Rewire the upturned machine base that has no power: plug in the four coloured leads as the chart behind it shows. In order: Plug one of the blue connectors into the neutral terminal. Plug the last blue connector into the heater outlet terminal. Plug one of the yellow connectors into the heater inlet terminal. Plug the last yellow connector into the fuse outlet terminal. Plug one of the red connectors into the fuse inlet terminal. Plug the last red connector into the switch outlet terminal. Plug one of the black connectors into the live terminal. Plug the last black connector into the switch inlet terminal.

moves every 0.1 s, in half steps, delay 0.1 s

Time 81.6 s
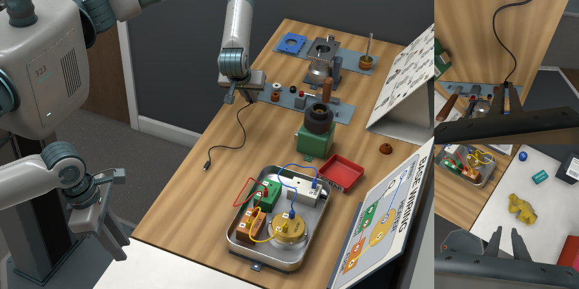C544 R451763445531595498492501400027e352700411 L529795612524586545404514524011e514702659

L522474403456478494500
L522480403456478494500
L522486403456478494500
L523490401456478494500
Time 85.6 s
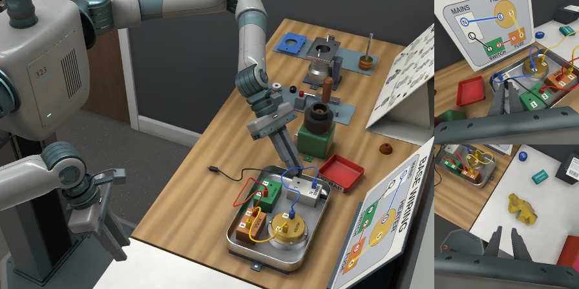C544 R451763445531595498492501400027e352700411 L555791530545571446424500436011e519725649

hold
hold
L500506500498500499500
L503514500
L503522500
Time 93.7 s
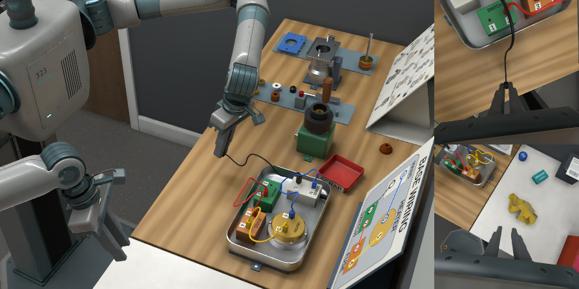C544 R451763445531595498492501400027e352700411 L504792550482598503436490424011e521710631

L564478479465520470500
L565488477465520470500
L565494477465520470500e493512555
L564498476465520470500
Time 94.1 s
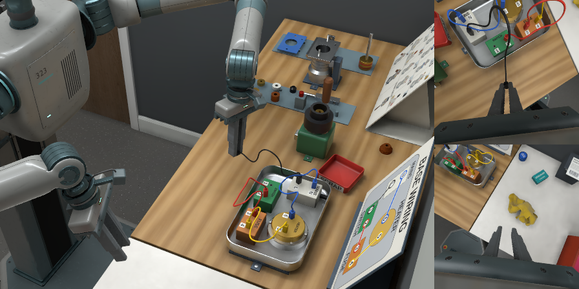C544 R451763445531595498492501400027e352700411 L515789546497599484425488435011e520710640

L562500472465520470500
L560502468465520470500
L558502464465520470500
L554502459465520470500
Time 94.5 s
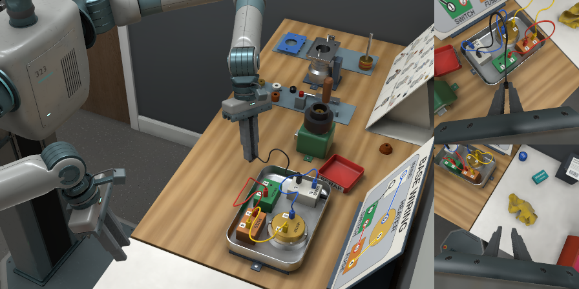C544 R451763445531595498492501400027e352700411 L526789541510593465416489446011e519713648

L548502454463520469500
L543502450463520469500
L536504447465518470500e496542515
Re506504499 L527504455470516474500e497538510
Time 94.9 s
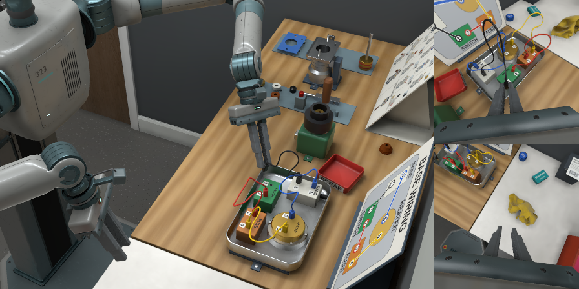C544 R451763445531595498492501400027e352700411 L534790533520581445409494458011e518720654

L516502467477512480500e498530506
L506498482484508488500e497526508
L500498493492504494500
hold
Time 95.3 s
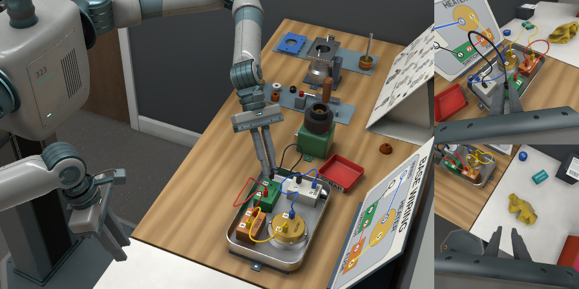C544 R451763445531595498492501400027e352701411 L537790527524571434406499465011e517726655

hold
hold
L500498500
hold
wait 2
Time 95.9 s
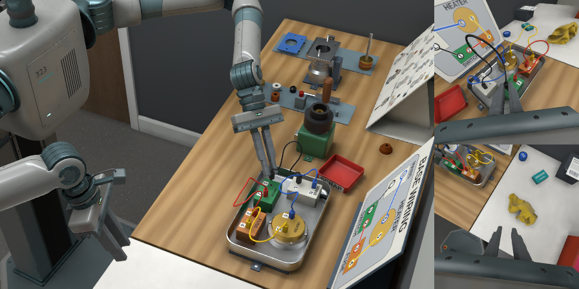C544 R451763445531595498492501400027e352700411 L537790527524571433406500465011e517727656

L497508500
L498516499498500499500
L498522499
L500522500
L499522502
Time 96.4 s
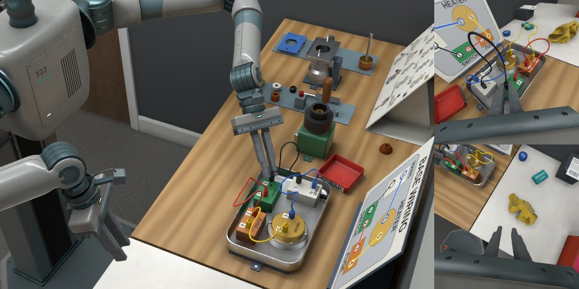C544 R451763445531595498492501400027e352700411 L537793527524570433406500465011e517728655

L499524502
L499528502504500501500
L499538502508500503500
L499540502
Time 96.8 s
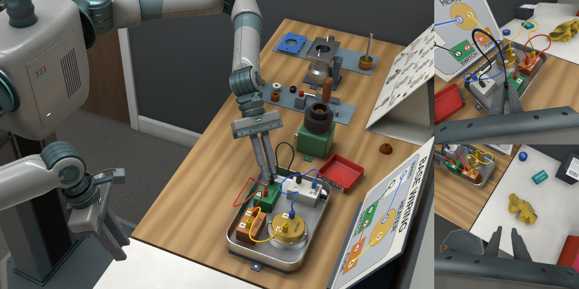C544 R451762445531595498492501400027e352700411 L537795527525570433406500466011e517731655

L499540502508500503500
L499538502
L499536502
L499524502508500503500
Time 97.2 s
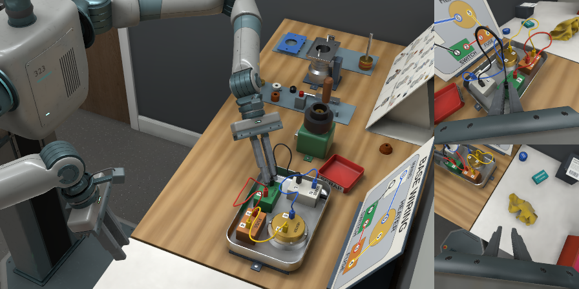C544 R451762445531595498492501400027e353700411 L537797527525570433406501466011e517731655

L499512502505500504500
L499504502503500502500
L499496502500500500500
hold
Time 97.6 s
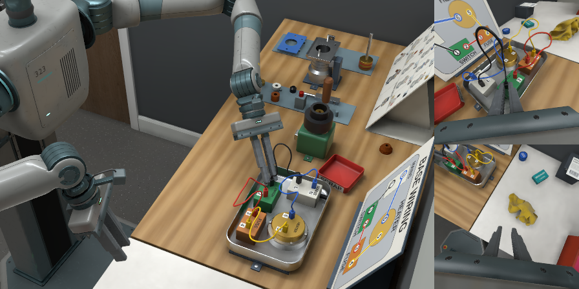C544 R451763445531595498492501400027e353700411 L537797527524570433406500466011e517731655

hold
hold
hold
hold
L500496500500500500516
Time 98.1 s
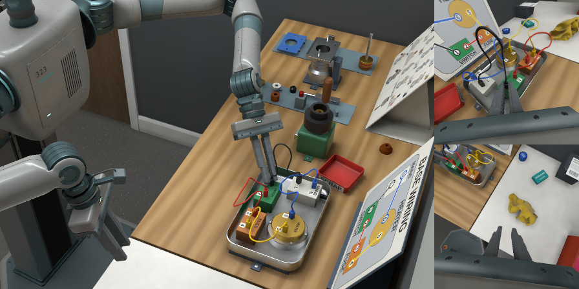C544 R451763445531595498492501400027e352700411 L537797527524570433406500466011e517731655

hold
L499496502
hold
L495490509
L491476518e496484515
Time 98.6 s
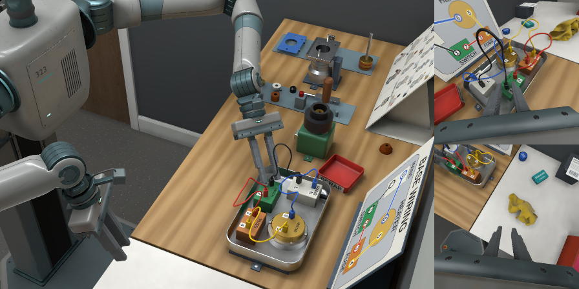C544 R451763445531595498492501400027e352700411 L537796527524570433406500466027e517731655

L487452533e491468531
L481430548e485456546
L478408559e479448560
L474398563500500500500e473442565
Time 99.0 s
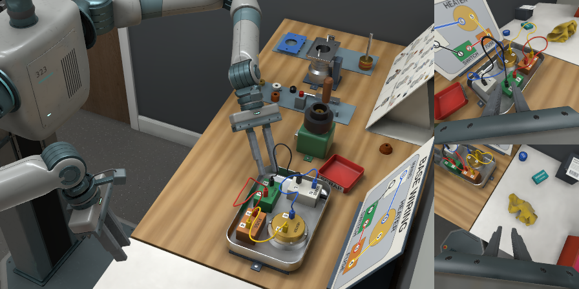C544 R451763445531595498492501400027e352700411 L536790531525570433406500466027e516727660

L475392562
L476388557
L480390553
L483400545
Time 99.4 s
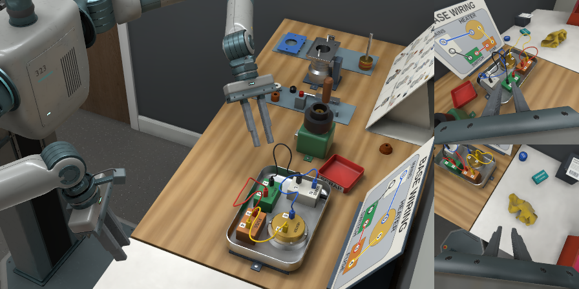C544 R451763445531595498492501400027e352700411 L532770542525570433406500465027e509716673

L486418535
L488442526
L492464517
L495480509
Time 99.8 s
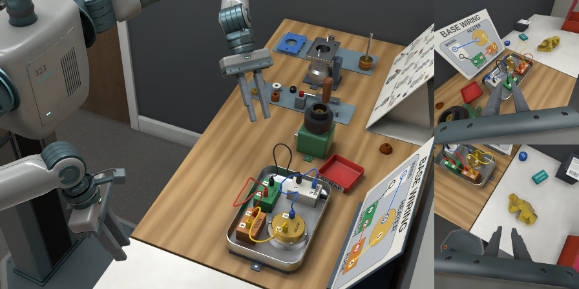C544 R451763445531595498492501400027e352700411 L530758548525570433406500466027e507712677

hold
hold
hold
hold
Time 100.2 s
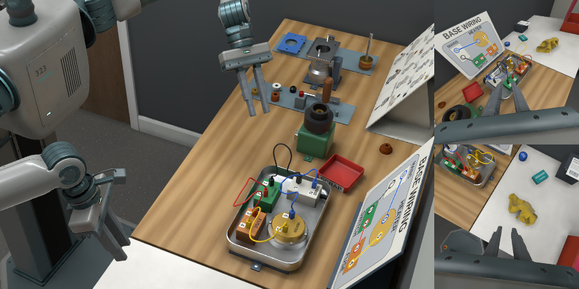C544 R451763445531595498492501400027e352700411 L529756548524570433406500466027e506711678

hold
hold
hold
hold
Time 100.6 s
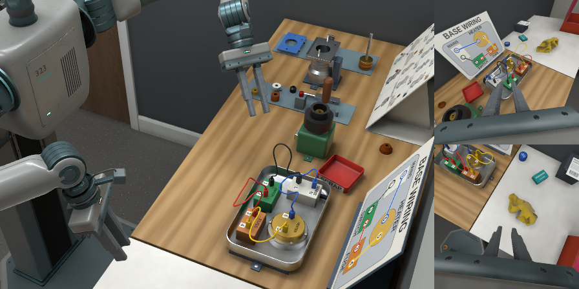C544 R451763445531595498492501400027e352700411 L529756549524570433406500466027e506711678

hold
hold
